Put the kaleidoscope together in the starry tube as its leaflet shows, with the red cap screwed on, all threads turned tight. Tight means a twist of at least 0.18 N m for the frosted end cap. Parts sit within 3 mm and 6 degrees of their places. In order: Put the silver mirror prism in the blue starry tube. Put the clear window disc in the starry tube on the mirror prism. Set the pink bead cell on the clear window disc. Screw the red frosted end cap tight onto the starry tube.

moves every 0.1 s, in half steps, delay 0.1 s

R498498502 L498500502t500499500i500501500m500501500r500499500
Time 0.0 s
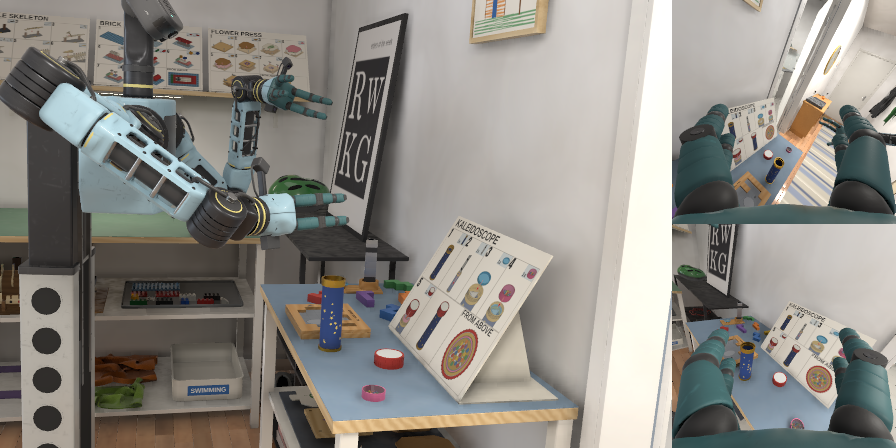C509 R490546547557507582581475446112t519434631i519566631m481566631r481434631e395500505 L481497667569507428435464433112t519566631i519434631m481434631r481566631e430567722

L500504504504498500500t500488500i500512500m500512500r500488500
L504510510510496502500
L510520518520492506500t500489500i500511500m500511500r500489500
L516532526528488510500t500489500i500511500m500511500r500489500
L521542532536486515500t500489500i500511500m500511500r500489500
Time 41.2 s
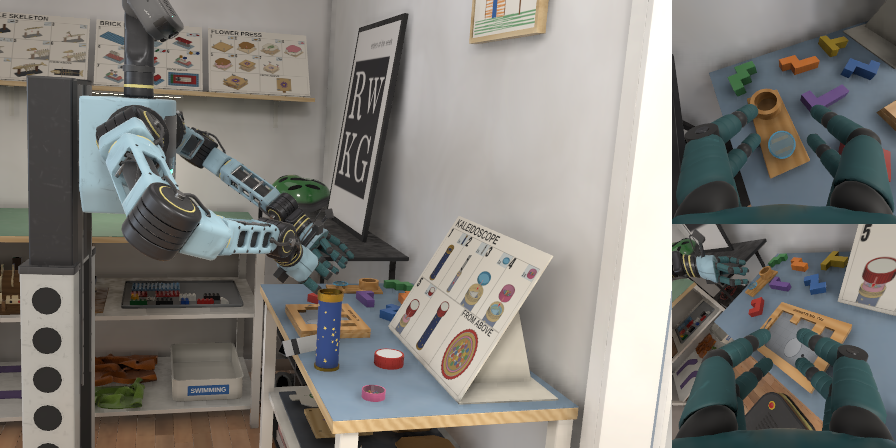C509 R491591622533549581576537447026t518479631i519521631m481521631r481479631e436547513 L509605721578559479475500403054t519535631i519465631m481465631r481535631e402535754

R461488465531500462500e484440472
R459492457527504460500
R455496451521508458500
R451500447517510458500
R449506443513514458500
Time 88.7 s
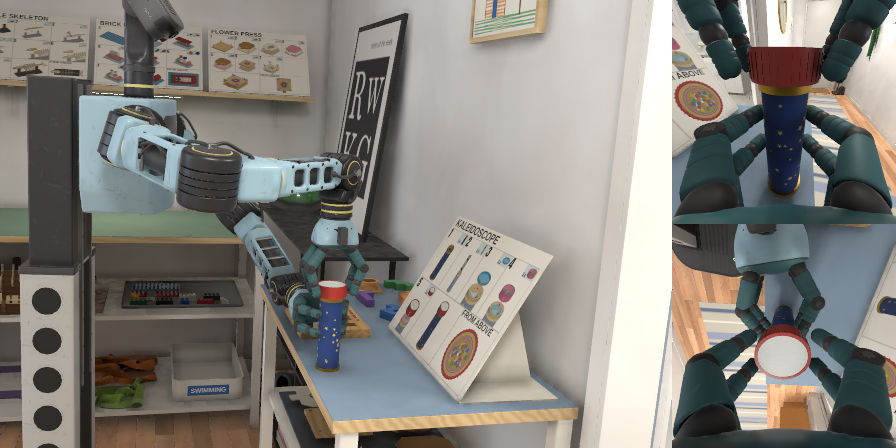C509 R502585577500600500592500540055t518465630i519536631m481536631r481465631e452530519 L502602577542503409409500458035t519526630i519475630m481475630r481526630e442569686

R498498502500368500500
R498498502500368500500
R498498502500368500500
R498498502500370500500
R498498502500370500500
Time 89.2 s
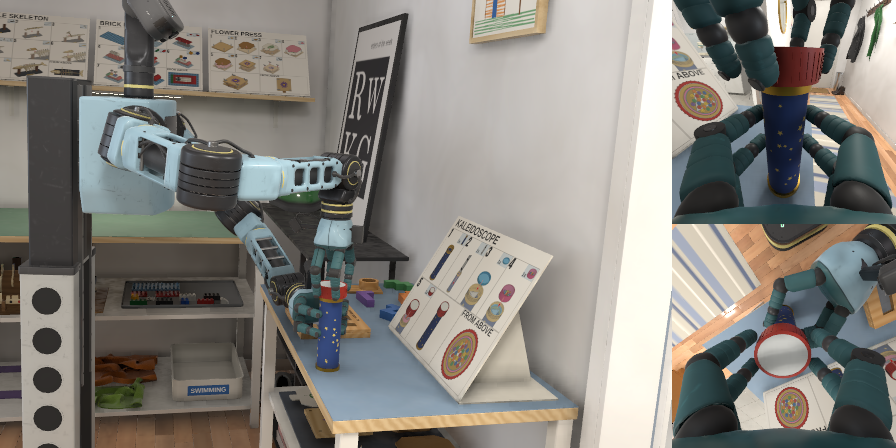C509 R502585577500600500520500598055t518465630i519536631m481536631r481465631e453529519 L502602577542503409409500458035t519526630i519475630m481475630r481526630e442569686

R498500502500370500500e502490500
R498500502500370500500
R498498502500368498500
R498498500500368498500
R498498500500368498500
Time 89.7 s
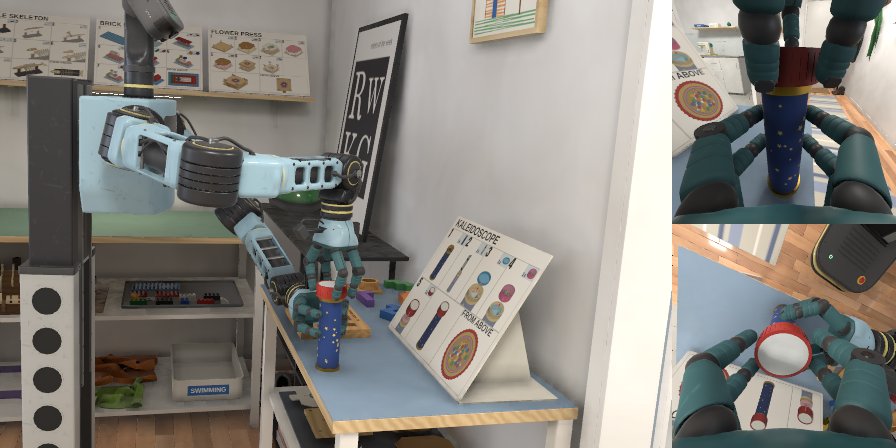C509 R502585577500600500431500573055t518465630i519536631m481536631r481465631e453528519 L502602577542503409409500458035t519526630i519475630m481475630r481526630e442569686

R498500500498370500500
R498498502498370500500
R498498502500370500500
R498498502500376500500e502492500
R498500502500412500500
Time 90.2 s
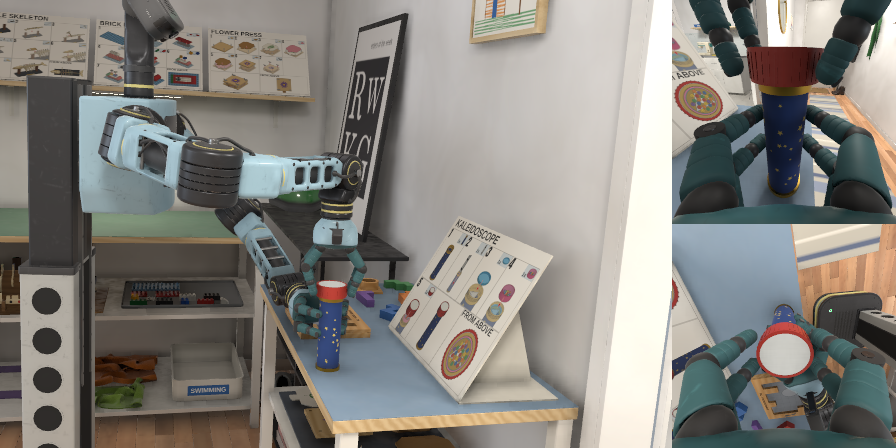C509 R502585577500600500401500486055t518465630i519536631m481536631r481465631e453528519 L502602577542503409409500458035t519526630i519475630m481475630r481526630e442569686

R498498502500452500500 Lt499481494i501535483m501535483r501465483
R498498502
Rt500505500i500495500m500495500r500505500
hold
Rm500495500
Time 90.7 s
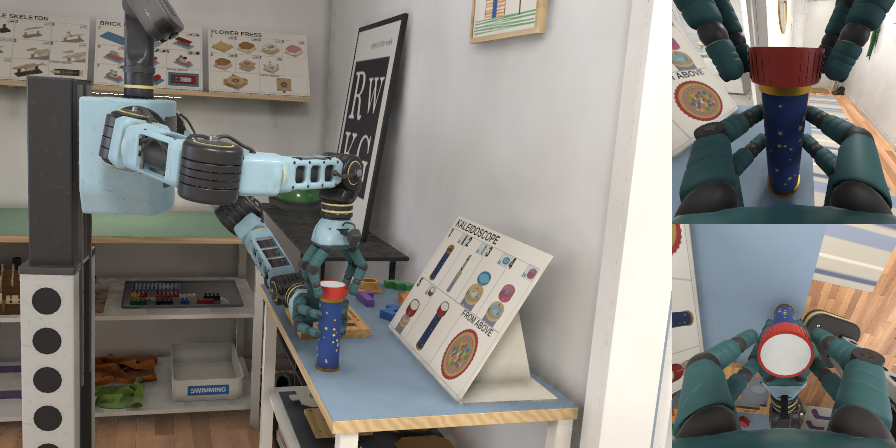C509 R502585577500600500410500457051t518467630i519534631m481535631r481466631e453527519 L502602577542503409409500458035t518526630i519475630m481475630r481526630e442569687

Rt500504500i500495500m500495500r500505500
Rt500504500i500501500m500495500r500504500
Ri500493499m500493499r500506499
Rt500512497i500479495m500479495r500520495
Rt500521494i500465488m500467488r500532488
R500498502500508498500t500523492i500463486m500464485r500534486
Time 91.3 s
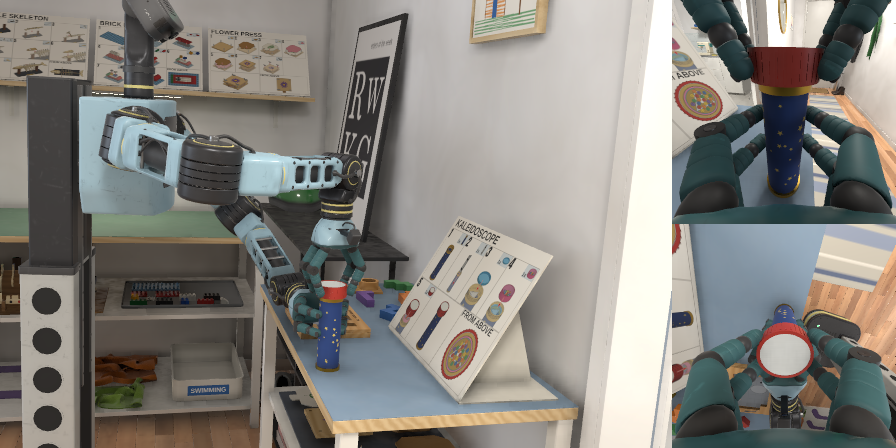C509 R502585577499600500410500457043t518471630i519531631m481529631r481472631e453527519 L502602577542503409409500458035t518526630i519475630m481475630r481526630e442569687

R500498502500542498500t500521493i500466487m500467487r500531487
R500498502500584498500t500518494i500470489m500470489r500528489
R498498502500616500500t500516496i500472491m500473491r500525491
R498498502500628500500t500515496i500474492m500475492r500523492
R498498502500632500500t500514496i500475492m500476492r500522492
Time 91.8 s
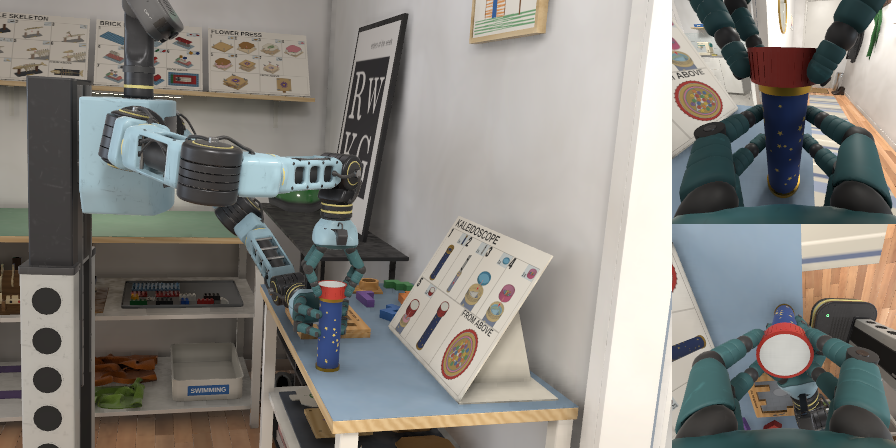C509 R502585577500600500400500493040t519473630i519530631m481528631r481474631e453528519 L502602577542503409409500458035t518526630i519475630m481475630r481526630e442569687

R498500502498632500500t499513497i500476493m500477493r500521493
R498500502498632500500i500477493m500478493e502500502
R498498502500632500500r500521493
R498498502500630500500
R498500502500630500500
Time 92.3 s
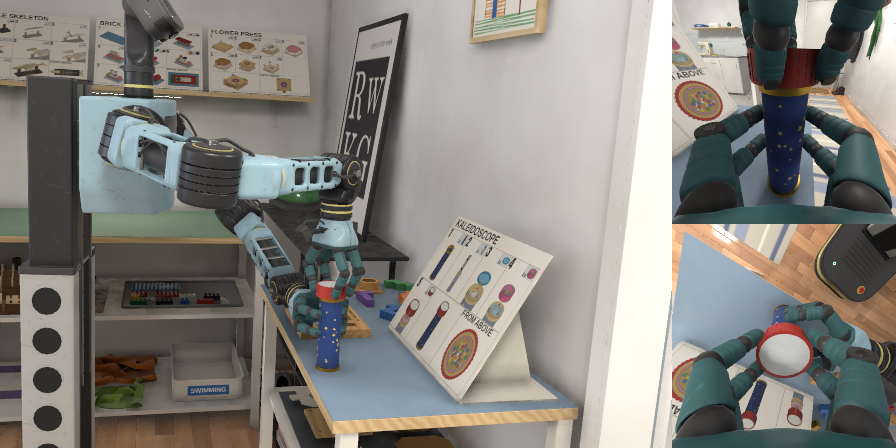C509 R502585577500600500438500578041t519472630i519530631m481528631r481473631e453528519 L502602577542503409409500458035t518526630i519475630m481475630r481526630e442569686

R498500502500630500500
R498498502500632500500e502502502
R500498502500632500500
R500500502500632500500
R500500502500632500500
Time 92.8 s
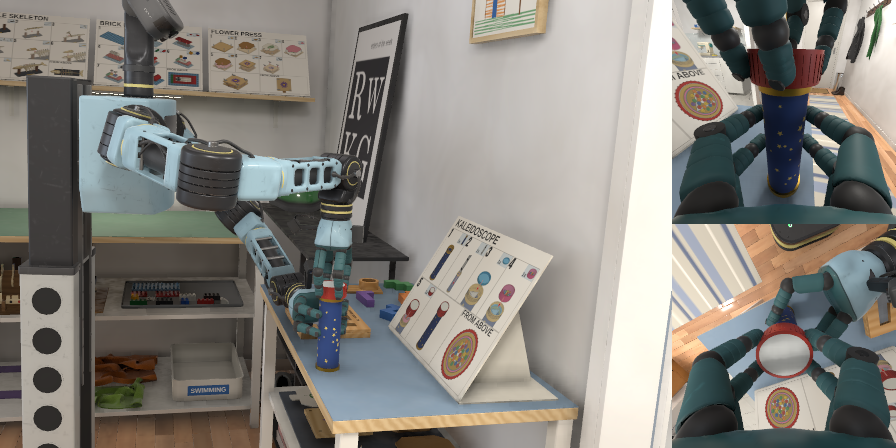C509 R502585577500600500528500596041t519472630i519529631m481528631r481473631e453529519 L502602577542503409409500458035t518526630i519475630m481475630r481526630e442569686

R498500502500632500500e500500500
R498500502500632500500
R498498502500632498500
R500498502500632498500
R500500502500632498500
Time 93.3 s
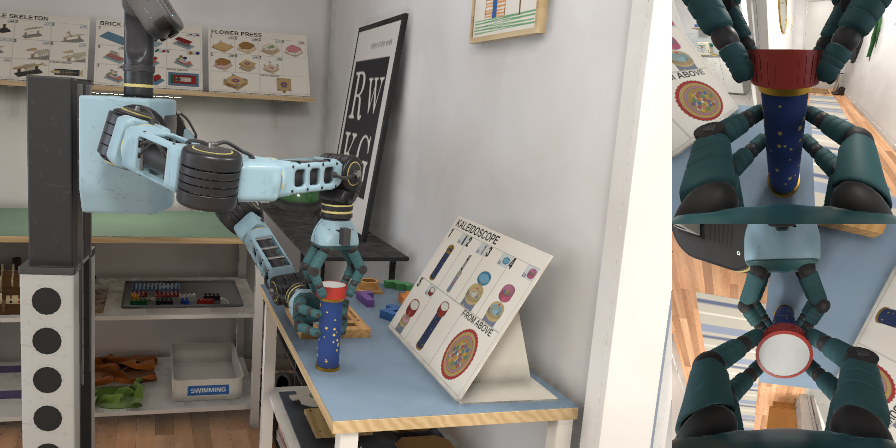C509 R502585577500600500595500532041t519472630i519529630m481528631r481473631e453530519 L502602577542503409409500458035t518526630i519475630m481475630r481526630e442568686

R500500502500630500500
R498498504500630500500e502502502
R498498502500630500500
R500500502500632498500
R500500502500632498500
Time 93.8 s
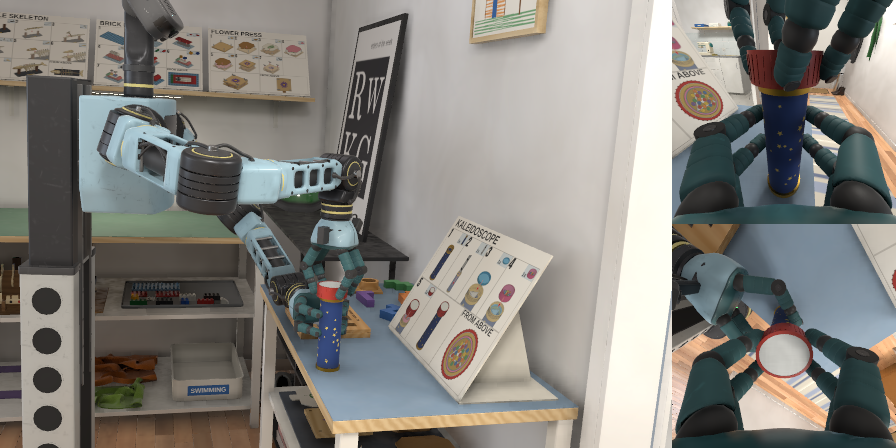C509 R502585577500600500581500441041t519472630i519529630m481528631r481473631e452531519 L502602577542503409409499458035t518526630i519475630m481475630r481526630e442568686

R500498502500632500500e500502500
R500498502500632500500
R500498502500624500500
R500498502500590498500
hold
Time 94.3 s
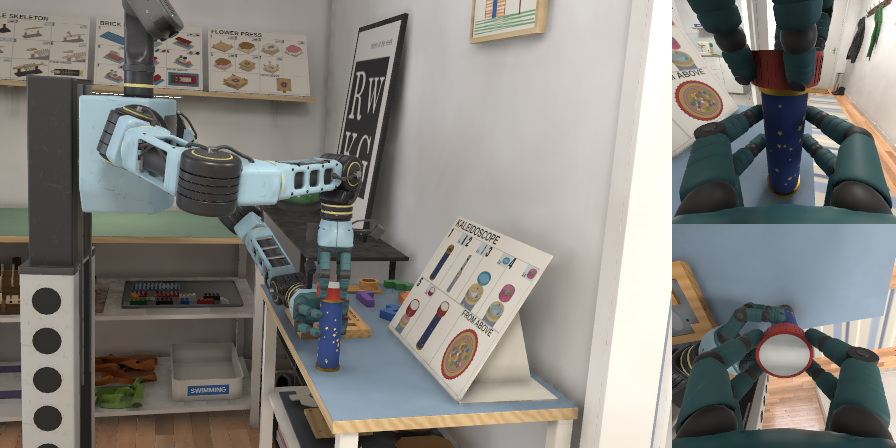C509 R502586577500600500499500400041t519472630i519529630m481528631r481473631e452531519 L502602577542503409409499458035t518526630i519475631m481475630r481526630e442568686

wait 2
R500498502500500500500
hold
Rt500507498i500488497m500489497r500511497
Rt500499500i500499500m500499500r500499500 Lt501481495
Rt500498500i500502500m500502500r500498500
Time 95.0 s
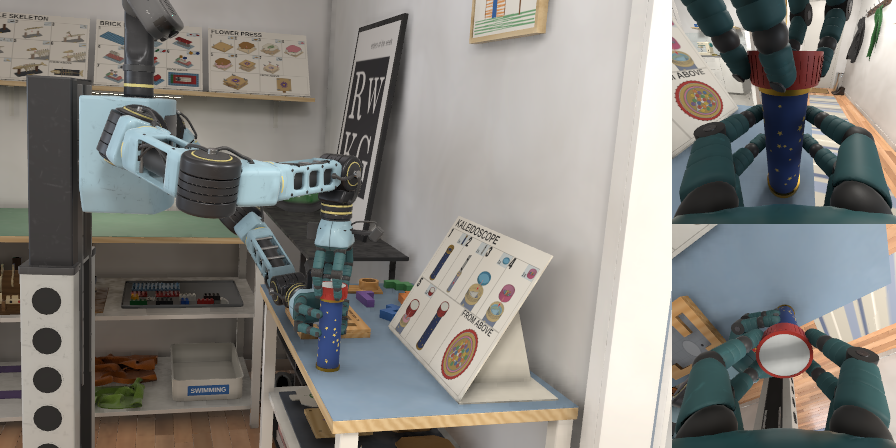C509 R502586577500600500477500403042t519472630i519530630m481529631r481472631e452532519 L502602577542503409409500458035t518526630i519475630m481475630r481526630e442568686

Rt500496500i500504500m500504500r500496500
Rt500494500i500505500m500505500r500493500
Ri500505500m500505500r500492500 Li500534483m500534483r500466484
Ri500503500m500505500r500495500
Ri500501500m500502500
R498500500500476500500t500499501 Lt500482495i500533485m500533485r500466485
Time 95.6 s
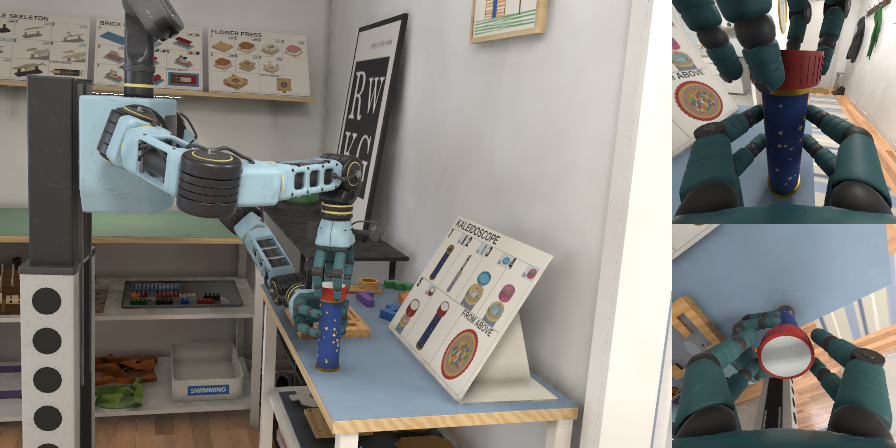C509 R503585577500600500478500403055t519465630i519536631m481535631r481465631e452532519 L502602577542503409409500458035t519526630i519475630m481475630r481526630e442568686

R498500500500436500500
R498500500500398500500e502494500
R498498502500376500500
R496498502500370500500
R498498502500368500500
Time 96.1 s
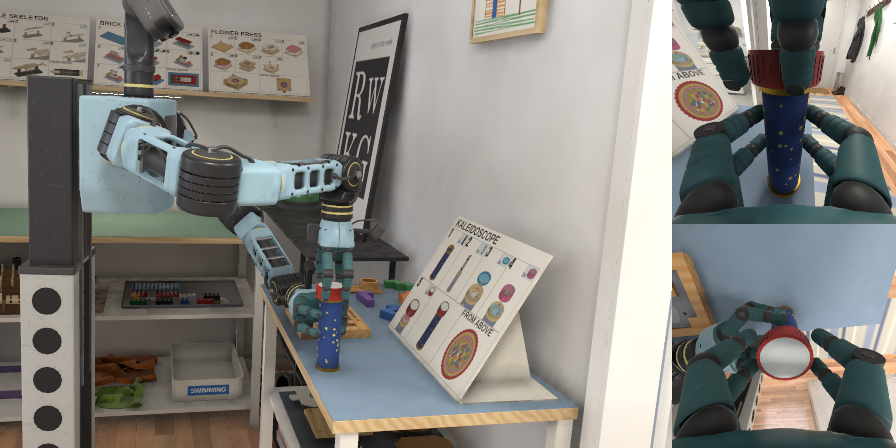C509 R503586577500600500525500403056t519464631i519536631m481536631r481464631e452531519 L502602577542503409409500458035t519526630i519475630m481475630r481526630e442569686

R498498502500370500500
R498498500500368500500
R498498502500368500500e502492500
R498498500500368500500
R498498502500370500500
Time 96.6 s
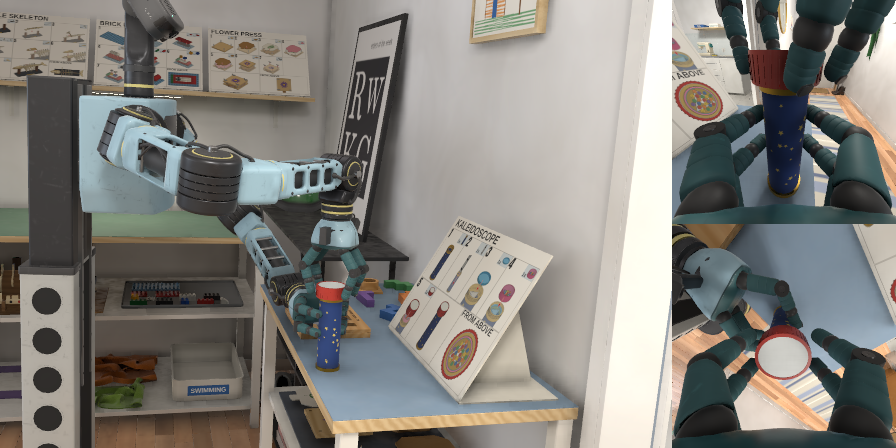C509 R502586577500600500594500465056t519464631i519536631m481536631r481464631e452531519 L502602577542503409409500458035t519526630i519475630m481475630r481526630e442569686

R498498502500370500500
R498500502500368500500
R498500502500368500500
R498500502500368500500e502494500
R498498502500370500500
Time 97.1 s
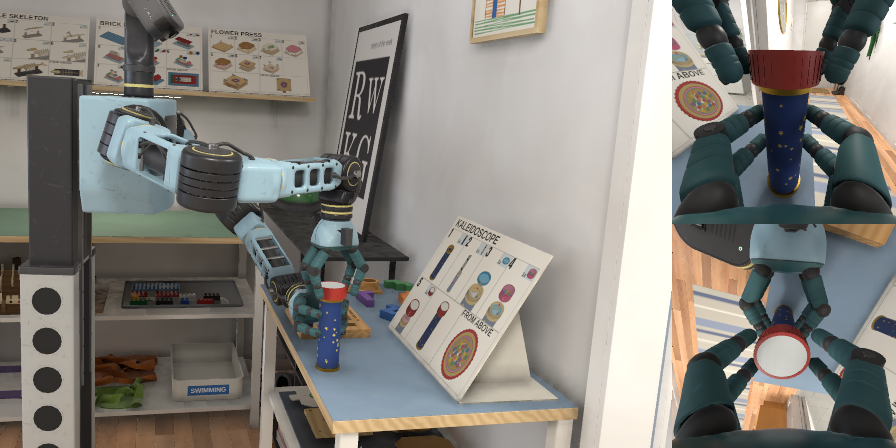C509 R502586577500600500583500556056t519464631i519536631m481536631r481464631e452530519 L502602577542503409409500458035t519526630i519475630m481475630r481526630e442569686

R498498502500368500500
R498498500500368500500
R498498500500368500500
R498498500500370500500
R498498502500370500500e504492502
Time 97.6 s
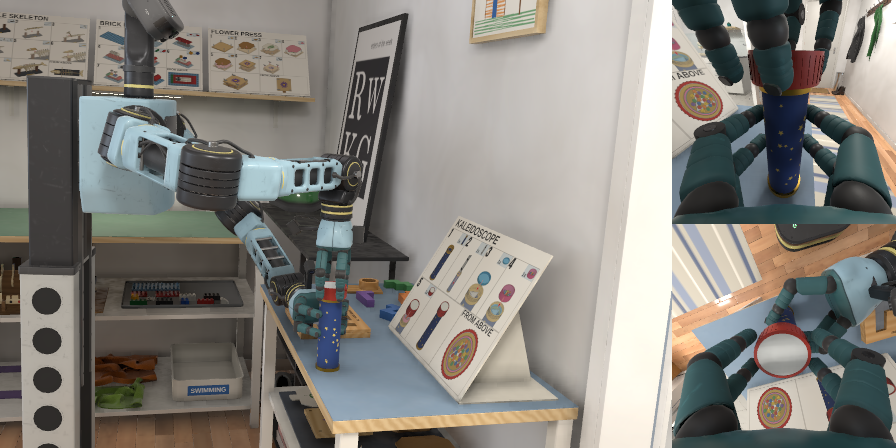C509 R502586577500600500501500600056t519464631i519536631m481536631r481464631e452529519 L502602577542503409409500458035t519526630i519475630m481475630r481526630e442569686

R498498502500368500500
R498498502500368500500
R498498502500368498500
R498500502500368498500
R498500502500368498500
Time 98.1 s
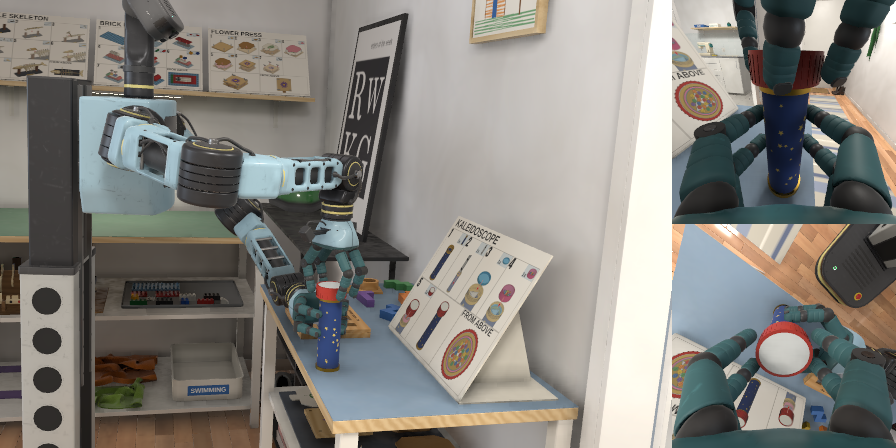C509 R502585577500600500419499558056t519464631i519536631m481536631r481464631e453528519 L502602577542503409409500458035t519526630i519475630m481475630r481526630e442569686

R498500502498370500500
R498498502498370500500e504492502
R498498500500392500500
R498498500500432500500
hold
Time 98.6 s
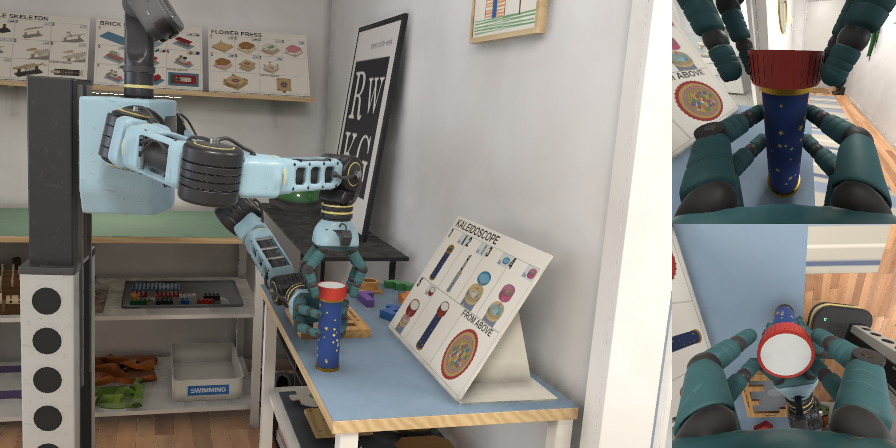C509 R503586577500600500403500476056t519464631i519536631m481536631r481464631e453528519 L502602577542503409409500458035t519526630i519475630m481475630r481526630e442569686

hold
R498498502t500505500i500495501m500495501r500505501
hold
Rt500505499m500495500
Rt500505500i500495500m500495500r500505500
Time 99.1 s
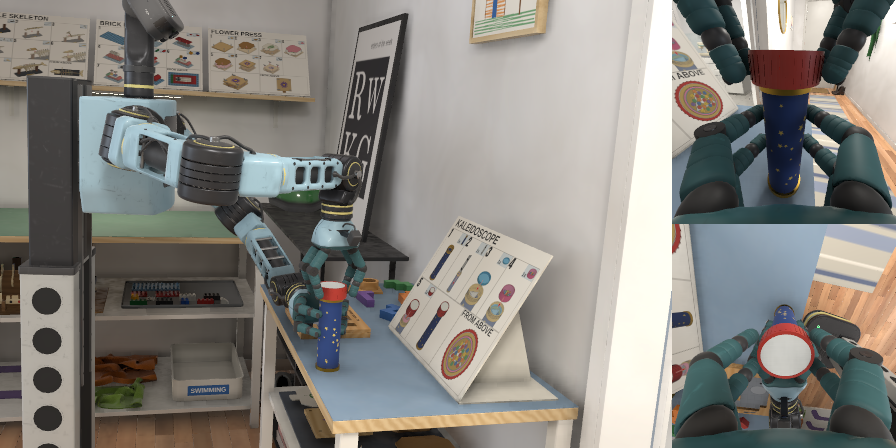C509 R502586577500600500410500457050t519467631i519533631m481533631r481467631e453527519 L502602577542503409409500458035t519526630i519475630m481475630r481526631e442569686

Rt500502500i500498500m500498500r500501500
Rt500507499i500489498m500488498r500511498
Rt500516495i500475492m500474492r500524492
Rt500524492i500463485m500463485r500536485
R498498502500522500500t500520493i500467487m500467487r500531487
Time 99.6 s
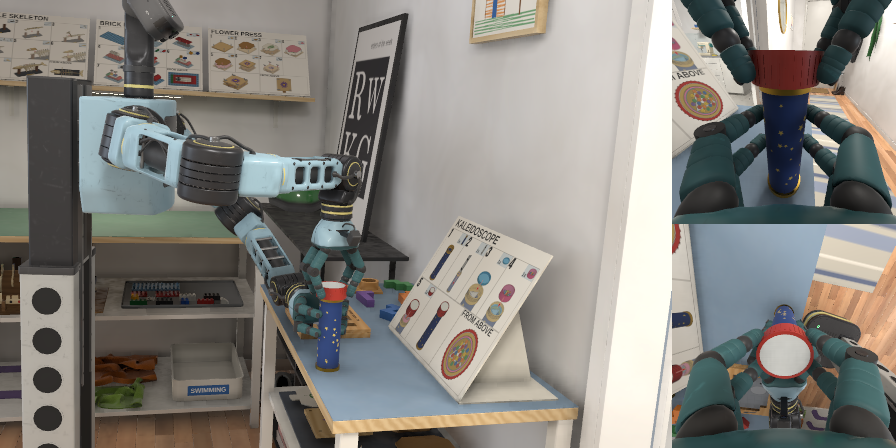C509 R502586577500600500410500457041t519472630i519529631m481529631r481473631e453527519 L502602577542503409409500458035t519526630i519475630m481475630r481526631e442569686

R498498502500562498500t500517495i500471490m500471490r500527490
R498498502500600498500t499515496i500474492m500475492r500524492
R498498502500624500500t499513497i500476493m500477493r500522493
R498498502500630500500t499512497i500478493m500478493r500520493
R498498502500632500500i500478494m500479494r500519494e502500502
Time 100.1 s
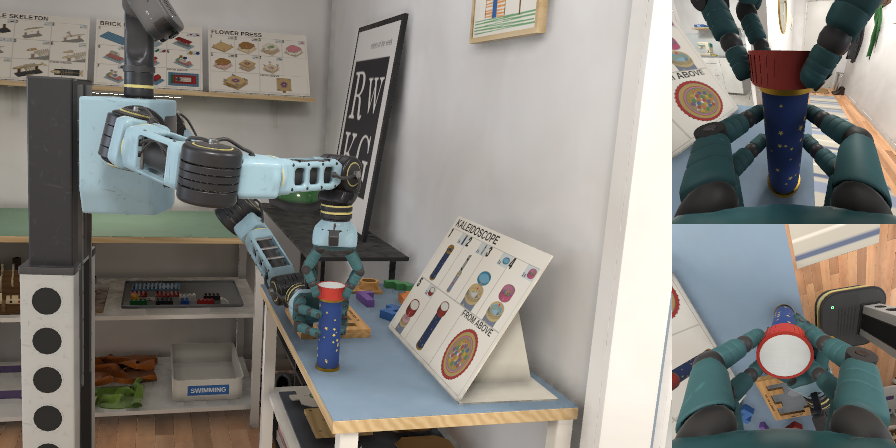C509 R502586577500600500401500512040t519473630i519529631m481529631r481473631e453528519 L502602577542503409409500458035t519526630i519475630m481475630r481526631e442569686

R498498502500630500500t500512497i500479494
R498498502500630500500
R498498502500630500500
R498498502500632500500r500520494
R498498504500632500500
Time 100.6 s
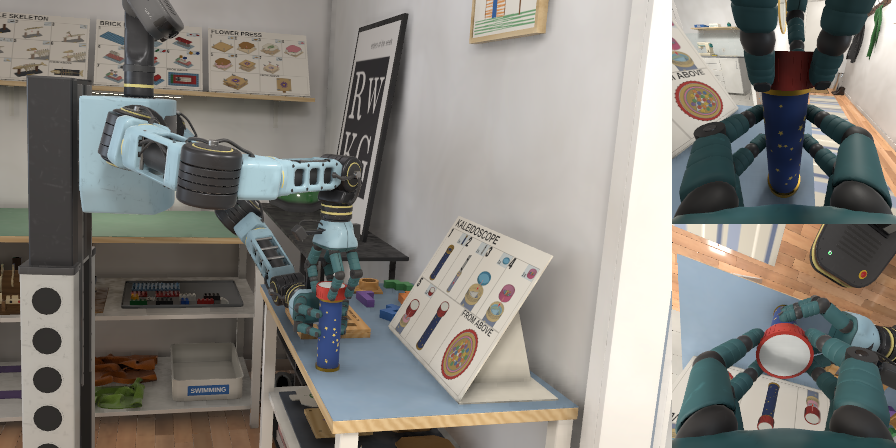C509 R502586577500600500452500588040t519473630i519529631m481528631r481473631e452529519 L502602577542503409409500458035t519526630i519475630m481475630r481526631e442569686

R498498504500632500500e504502504
R498498504500630500500
R500498502500630500500
R500498502500630500500
R500498502500632500500e502502502
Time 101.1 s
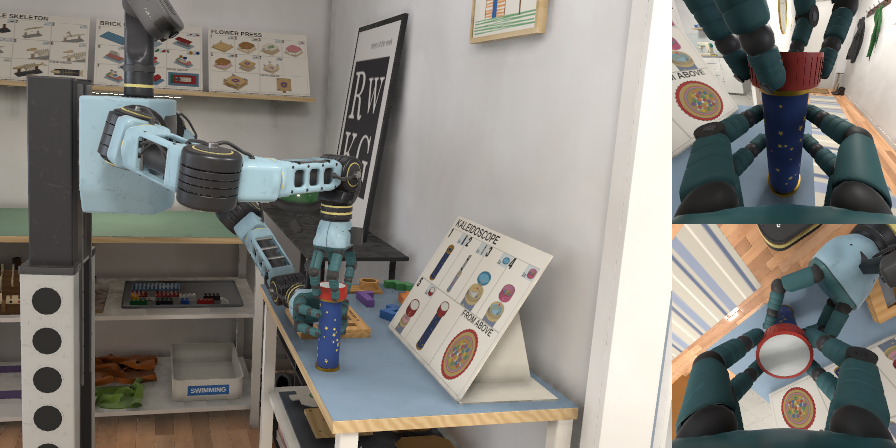C509 R502586577500600500544500590040t519472630i519529631m481528631r481473631e453529519 L502602577542503409409500458035t519526630i519475630m481475630r481526631e442569686

R498498502500632500500
R498498502500632498500
R498498502500630498500
R500498502500630498500e502500502
R500498504500630500500
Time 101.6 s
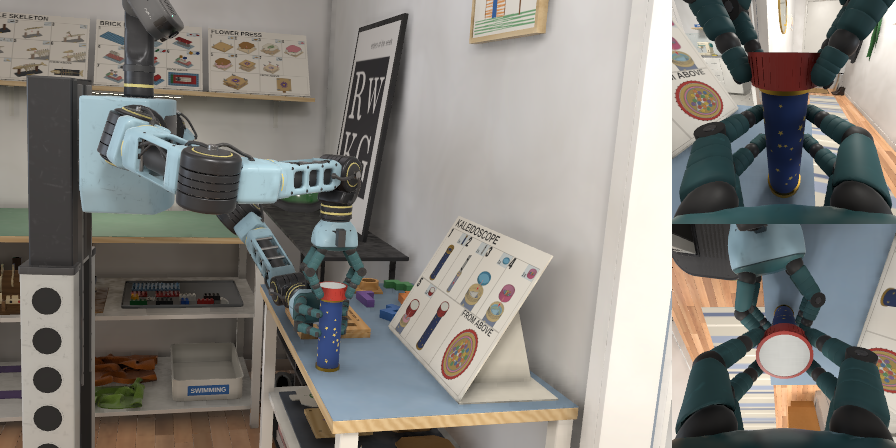C509 R502586577500600500599500515040t519472630i519529631m481528631r481473631e452530519 L502602577542503409409500458035t519526630i519475630m481475630r481526631e442569686

R500498504500632500500
R500498502500632500500
R500498502500632498500
R498498502500632498500e500502500
R498498502500632498500 Li501532485m501532485r501467485
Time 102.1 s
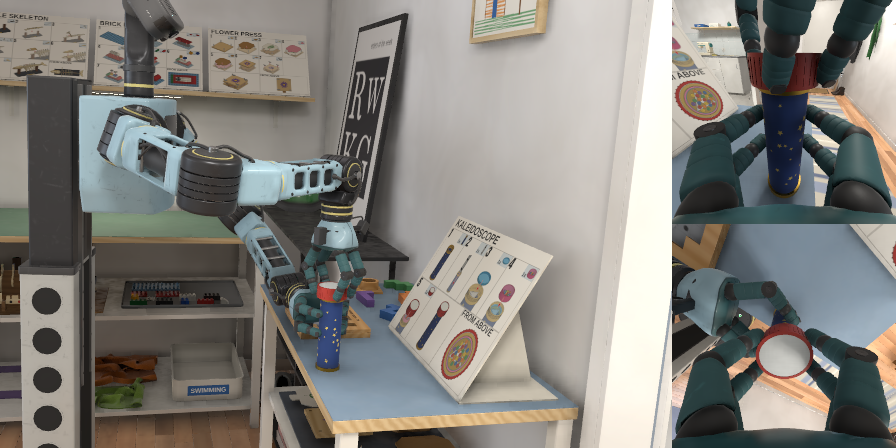C509 R502586577500600500569500428040t519473630i519529631m481528631r481473631e452531519 L502602577542503409409500458035t519526630i519475630m481475630r481526630e442568686

R500498502500608500500
R500498502500568500500
Ri501480494m501480494r501519494
hold
hold
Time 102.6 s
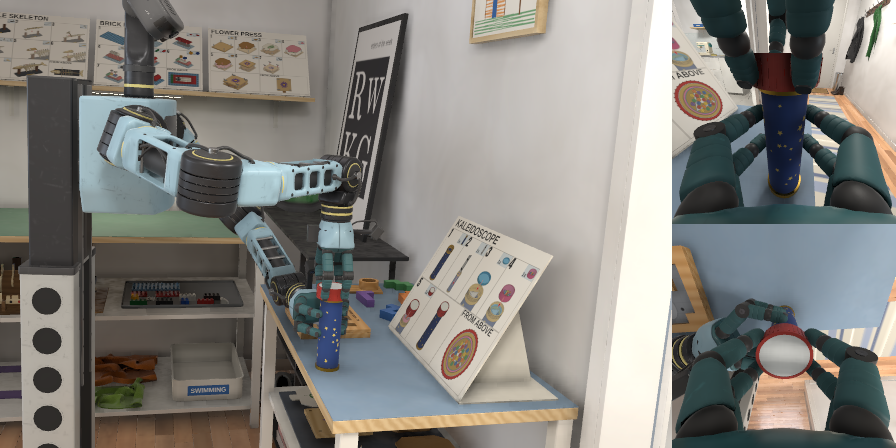C509 R502586577500600500519500402040t519473630i519529631m481528631r481473631e452531519 L502602577542503409409500458035t519526630i519475630m481475630r481526630e442568686

Rt499511497i501481494m501480494r501519494
R500498500500504498500i501481495m501480495r501519495
R500498502500524498500
R498498502500548500500i501480494m501480494r501519494
R498498502500566500500
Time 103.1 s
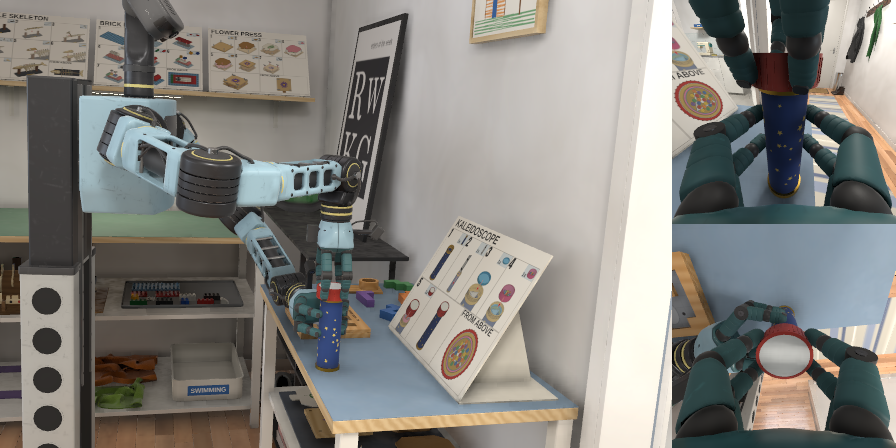C509 R502586577500600500512500401040t519473630i519529631m481529631r481473631e452532519 L502602577542503409409500458035t519526630i519475630m481475630r481526630e442568686

R500498502500570500500
R500498500500552498500
Ri501480494m501479493r501519494 Lt499481494i501533485m501533485r501466485
Rt499512497i501480494m501479493r501519494
Ri501479494m501479494r501520494
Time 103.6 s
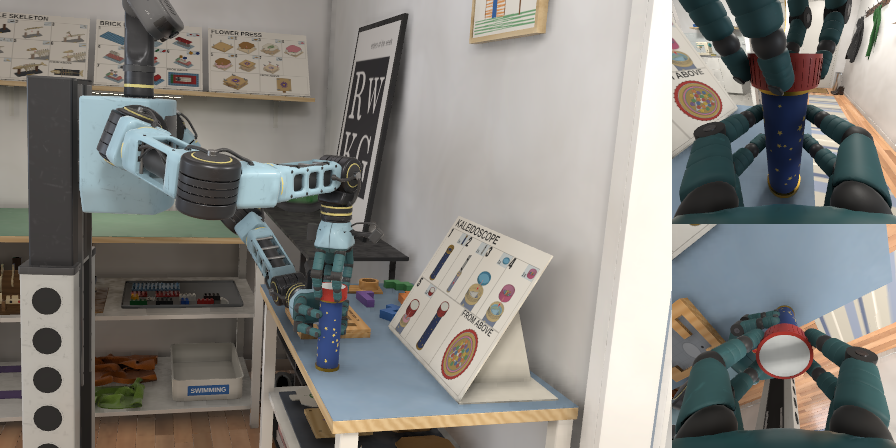C509 R502586577500600500475500403040t519473630i519529631m481529631r481473631e452532519 L502602577542503409409500458035t519526630i519475630m481475630r481526630e442568686

hold
Ri501479494m501478494r501520494
Rt500506499i501489498m501489498r501510498
R498496502500500500500t500499500i500499500m500500499r500501500
Rt500498500i500502500m500502500r500498500
Rt500496500i500504500m500504500r500496500
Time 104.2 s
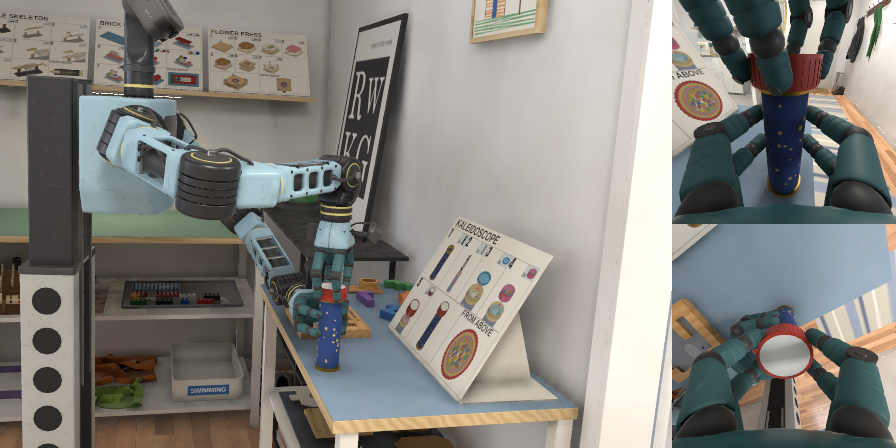C509 R502586577500600500475500403042t519472630i519530631m481530631r481472631e452532519 L502602577542503409409500458035t518526630i519475630m481475630r481526630e442568686

R500498502t500494500i500505500m500505500r500493500 Lt500480494i501534484m501534484r501465484
Rt500494501i500506500m500505500r500492500
Ri500503500m500505500r500495500
Rm500501500
R498498500500476500500e502492500
